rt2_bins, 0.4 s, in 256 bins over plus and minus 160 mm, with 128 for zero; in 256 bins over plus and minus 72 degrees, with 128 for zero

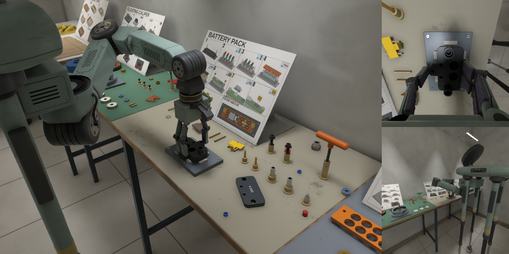R 522 -103 49, 0 0 -100, -100 0 0, 72. Base. Camera 89 -738 572, 48 71 -52, 81 -58 -5

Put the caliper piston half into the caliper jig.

0 128 128 123 128 128 128 126 128 128 128
